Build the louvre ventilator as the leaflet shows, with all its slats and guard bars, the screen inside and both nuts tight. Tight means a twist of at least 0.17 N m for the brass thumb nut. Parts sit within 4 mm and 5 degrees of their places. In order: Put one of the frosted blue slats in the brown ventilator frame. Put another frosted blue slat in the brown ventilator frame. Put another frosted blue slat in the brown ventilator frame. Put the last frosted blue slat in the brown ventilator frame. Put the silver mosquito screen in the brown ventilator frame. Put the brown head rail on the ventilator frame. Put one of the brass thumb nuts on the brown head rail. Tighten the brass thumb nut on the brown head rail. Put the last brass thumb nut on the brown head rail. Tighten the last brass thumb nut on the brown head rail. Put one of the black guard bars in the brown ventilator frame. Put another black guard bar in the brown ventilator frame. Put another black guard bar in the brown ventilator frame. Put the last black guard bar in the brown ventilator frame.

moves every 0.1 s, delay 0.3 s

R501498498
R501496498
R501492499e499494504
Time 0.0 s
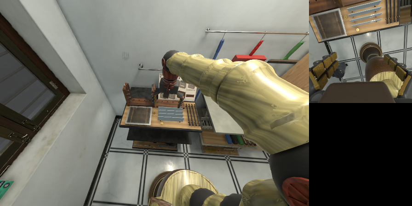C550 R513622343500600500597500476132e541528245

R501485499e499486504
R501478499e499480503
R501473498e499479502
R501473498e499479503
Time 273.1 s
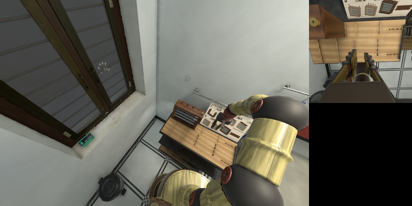C550 R630709347501600505583502444021e585563287

R533531447
R533531447498500499500
R533531447498500500500
R534531448
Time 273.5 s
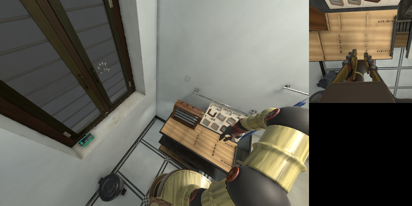C550 R644722325500600504583502444021e596567280

R533532447498500499500
R533532448498500499500
R533533449
R531536452499500499500
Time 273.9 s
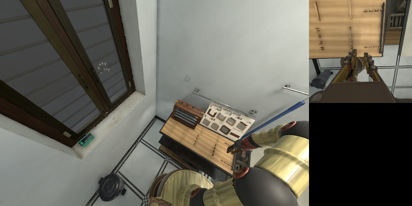C550 R658735303499600502583502444021e609576273

R523545463498500499500
R515550476
R505545489499500499500
R501532497
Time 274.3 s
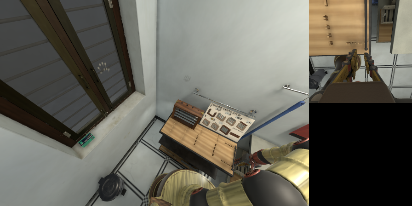C550 R671751283499600501583502444021e623588264

R499516500
hold
hold
hold
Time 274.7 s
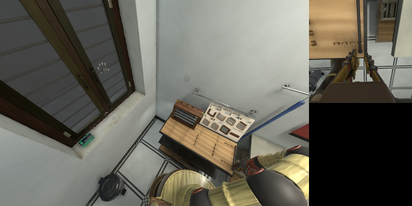C550 R673768279499600500583501444021e630603262

hold
hold
R499499501
R498499501
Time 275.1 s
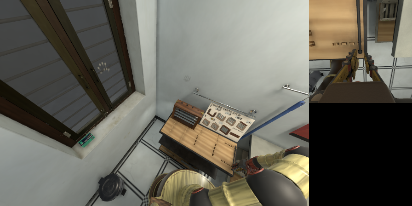C550 R673768279500600500583500444021e631604263

hold
hold
hold
R499505499
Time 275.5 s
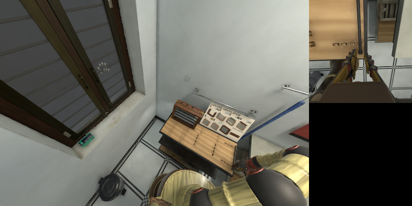C550 R673769279500600500583500444021e631605263

R499512499
R498515499
R498512499
R498506499
hold
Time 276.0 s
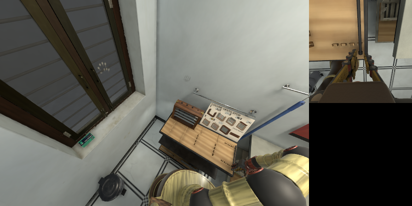C550 R673771279499600500583500444021e632607263

hold
hold
hold
hold
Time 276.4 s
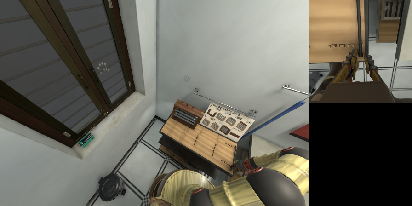C550 R673775279499600500583500444021e632610263

R500499500
R500501500
R499502499
R499502499
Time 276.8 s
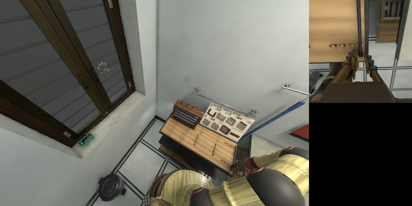C550 R673775279500600500583500444021e633610264

R499502499501500499500
R499503500
R498502499
hold
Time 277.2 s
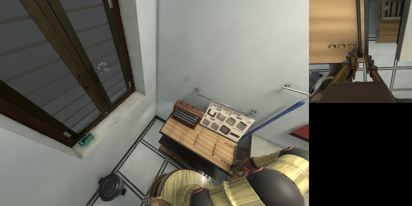C550 R673777279500600500583500444021e633612264

hold
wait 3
R498498499
hold
hold
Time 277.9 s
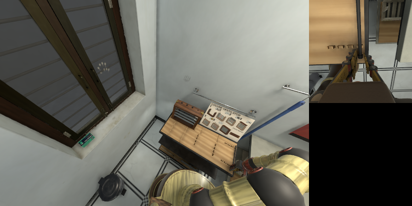C550 R673778279500600501583500444021e633613264

R499498499
hold
R499498499500500500491
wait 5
R500490500500500500495
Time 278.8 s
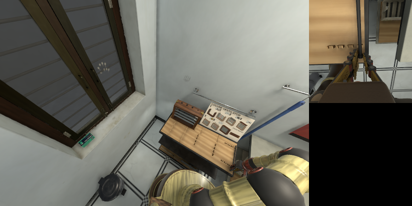C550 R673778279500600501583500444015e633612264

R501474502
R503459505
R505450509
R508448513
R511449517501500500500
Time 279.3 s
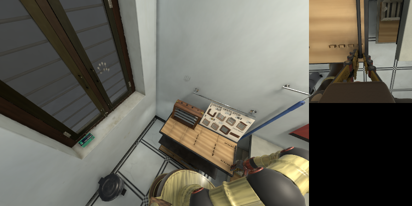C550 R673774279500600500583500444015e632609263

R514451520
R516454522501500500500
R518456525501500499500
R519458528
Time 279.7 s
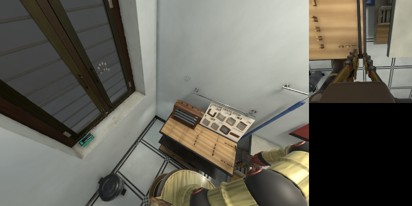C550 R677753285501600501583500444015e627594264

R520461531501500499500
R521464533502500499500
R521465533
R521463531
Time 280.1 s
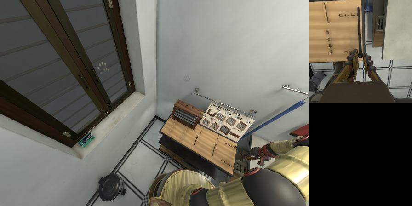C550 R684736295501600502583500444015e623585266

R519459528501501499500
R515456525
R504453526501500499490
R488452531
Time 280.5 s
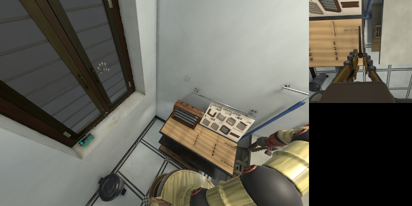C550 R694721309502600503583500444015e622583270

R473452535500500500500
R463453537499500501500
R459453538
R458454538499500501500
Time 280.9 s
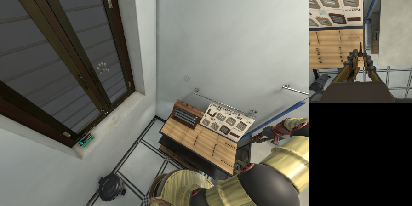C550 R696703321503600504582500443015e617576273

R458454537
R458455536500500502500
R458454537500500502500
R457454538
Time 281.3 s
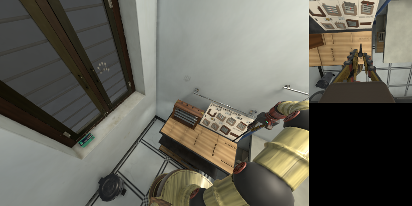C550 R681684337503600502582499443015e605566277

R456455539499500501500
R455457539
R453462540500500501500
R451467542500500501500
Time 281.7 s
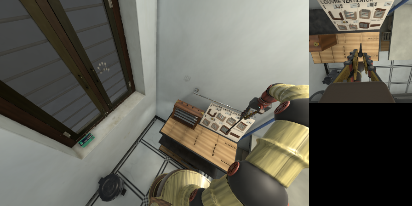C550 R664666353501600501582500443015e594558281

R449473543
R448479545500500501500
R447486545
R447492544
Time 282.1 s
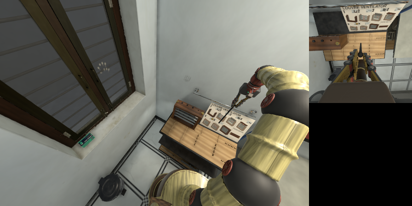C550 R645650370500600500582500443015e585555286

R454496537
R467498525
R481498513
R492498504
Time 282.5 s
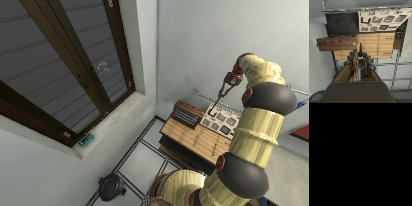C550 R624645389500600499582500443015e577558296

hold
R501498498
hold
hold
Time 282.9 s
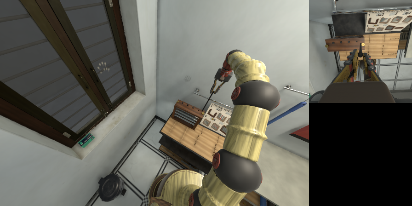C551 R615644396500600499582500443015e575560299

hold
R492501501502500500500
R486504504503500499500
R485505504503500498500
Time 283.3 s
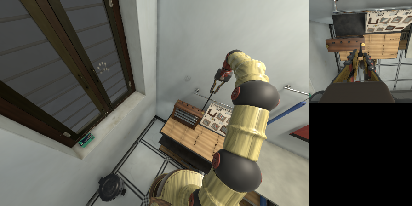C550 R615645397499600500582500443015e574560300

R487504503503500499500
R492501502
R496499500501500500500
hold
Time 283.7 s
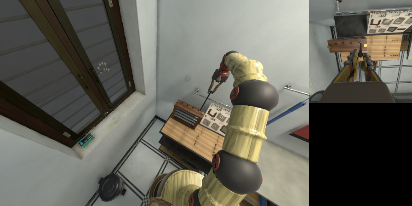C550 R610647399501600503582501443015e572559299

hold
hold
hold
hold
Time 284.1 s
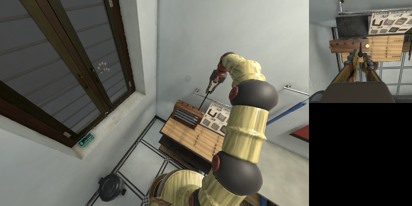C550 R608648400501600505582502443015e571558299

hold
hold
R501498498
hold
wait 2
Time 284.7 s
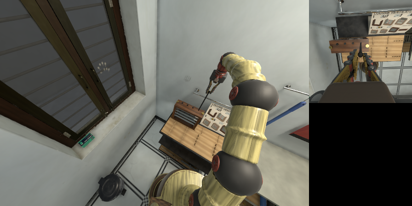C550 R608648400501600505582502443015e571558299

R499499498
R499500498501499500500
R499501498
R500500498
R500501498
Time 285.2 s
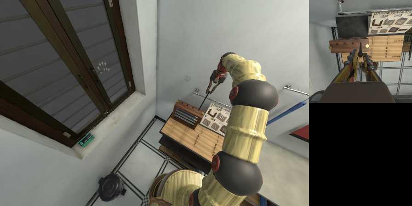C550 R608648399501600505582502443015e571558299

R500502498
R500503498
R500503498
R500503498
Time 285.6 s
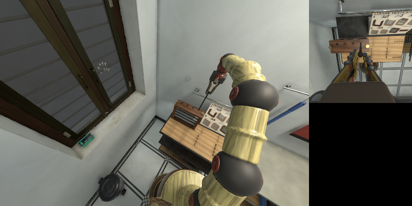C550 R608649399501600505583502444015e571558298

R500503498
R500502499
hold
hold
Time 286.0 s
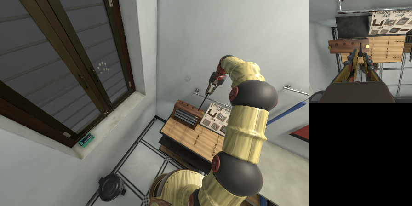C550 R608652399501600505583502444015e571559299

hold
R499510498
R499524498
R499537498
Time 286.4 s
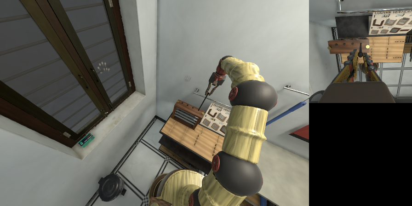C550 R608653399501600505583502444015e571559299

R500540498
R500542498
R500541498
R499541497
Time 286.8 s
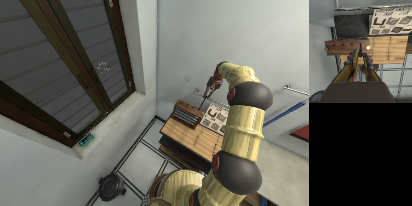C550 R608664399501600505583502444015e572562301

R499539497
R499528498500500499500
R500516499
R500507499
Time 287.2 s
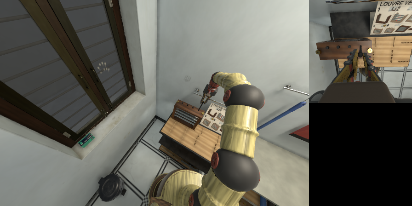C550 R608683399501600505583502444015e573568305

R500503498
hold
hold
hold
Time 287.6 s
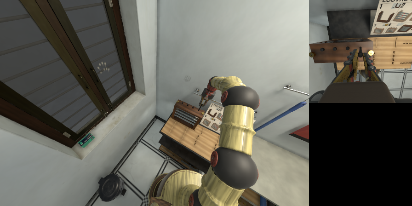C551 R608690399502600505583501444015e574572307

hold
R499506499
R499514499500500501500
R499519499
R500518500
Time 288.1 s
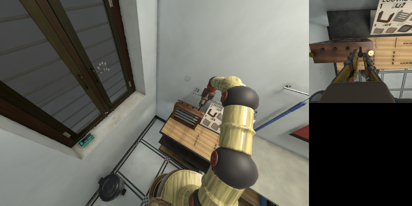C550 R608691399502600505583501444015e574572307

R500518499
R499517498
R499515498
R499512498
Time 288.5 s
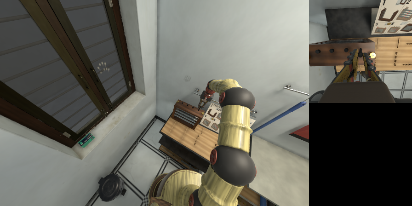C550 R608699399501600504583502444015e575576310

R500507499
R500503499
hold
hold
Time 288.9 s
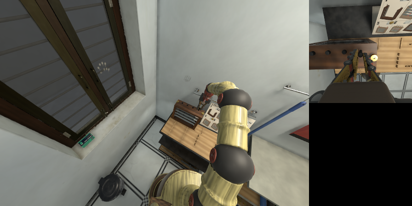C550 R608706399501600505583502444015e576579312

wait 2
R499499498
R500500498
R500501498
R500501498
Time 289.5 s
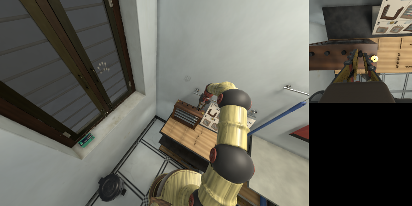C550 R608707399501600505583502444015e576580312

R500502498
R500503498
R500503499
R500503499
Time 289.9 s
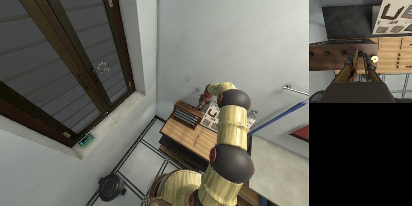C550 R608708399501600505583502444015e576581312

R499502499
R499503499
R500503499
R500503498
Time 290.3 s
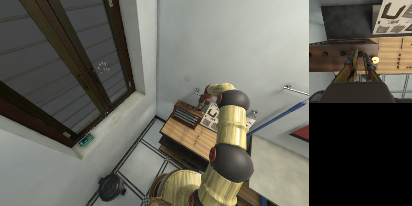C550 R608710399501600505583502444015e576582313

hold
hold
hold
R500498499501500500515
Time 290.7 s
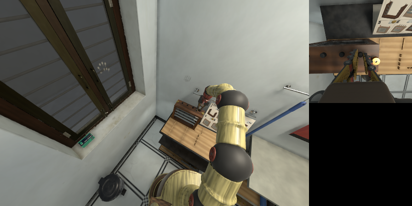C550 R608712399501600505583502444015e577583314

R500498499501500500513
R500498499500500500500
hold
hold
R499499498
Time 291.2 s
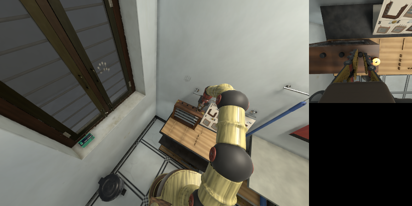C550 R608713399501600505583502444015e577583314

R499496498
R500484498
R499468497500500500540
R496454489500500500540
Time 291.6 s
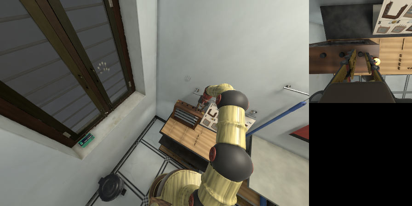C550 R608713399501600505583502444028e577583314

R490450477500500500540
R483457462500500500540
R478468451500500500540
R475477445499500500540
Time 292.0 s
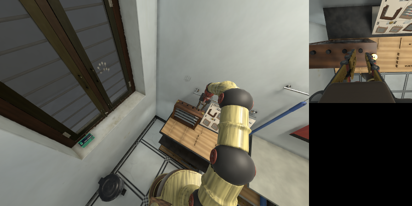C551 R607702397501600505583502444029e575576309

R476479446499500500540
R477481449499500501540
R480482454498500501540
R486486466498500501540
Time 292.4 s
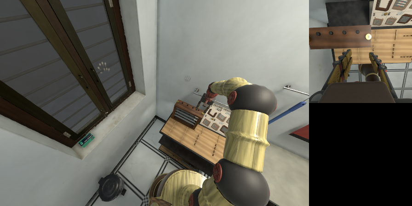C550 R599687380502600506583502444059e568558294

R491492478499501501540
R496497490499501501537
hold
R501499499
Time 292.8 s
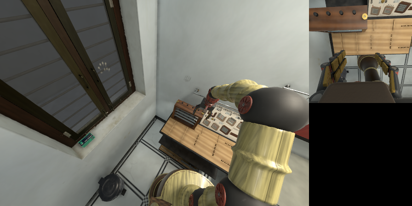C550 R591680362502600506583502444095e562548279

hold
hold
hold
R501497497
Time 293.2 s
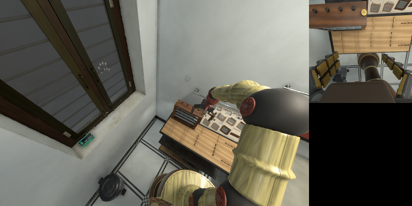C550 R590680360501600505582502443129e561547277

hold
hold
hold
hold
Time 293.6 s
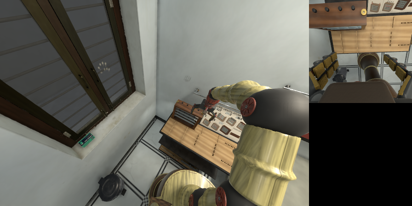C550 R590680359501600505582502443131e561547277

hold
hold
hold
hold
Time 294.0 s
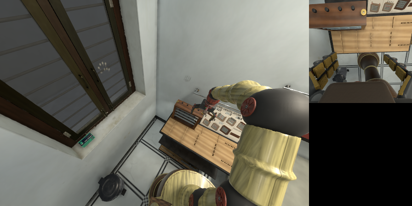C550 R590680359501600505582502443131e561547277

hold
hold
hold
hold
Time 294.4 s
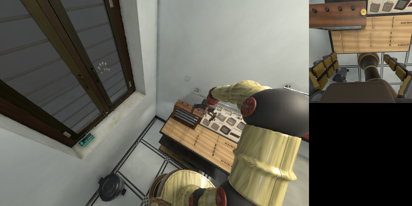C550 R590680359501600505582502443131e561547277

hold
hold
hold
hold
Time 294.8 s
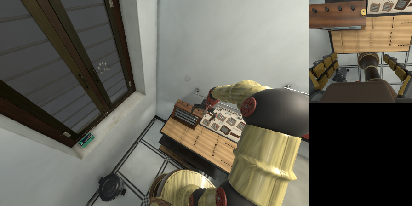C550 R590680359501600505582502443131e561547277

done
